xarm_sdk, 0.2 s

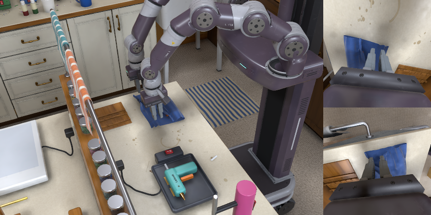R 494 -170 850, -6 -1 -100, -100 -2 6, 18. L 493 20 848, -7 1 -100, 100 2 -7, 15. Base. Camera 823 1033 1780, -25 -72 -64, -93 36 -4
right.set_servo_cartesian([494.2, -170.1, 850.5, 176.5, -0.5, -88.9])
right.set_gripper_position(161)
left.set_servo_cartesian([492.7, 19.7, 848.3, -176.1, -0.5, 91.2])
left.set_gripper_position(138)
base.move(0.0, 0.0, 0.0)

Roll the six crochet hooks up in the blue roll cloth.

right.set_servo_cartesian([510.6, -171.7, 848.5, 179.1, -0.4, -89.0])
left.set_servo_cartesian([508.4, 19.3, 846.5, -178.6, -0.5, 91.2])
base.move(0.0, 0.1, 0.0)
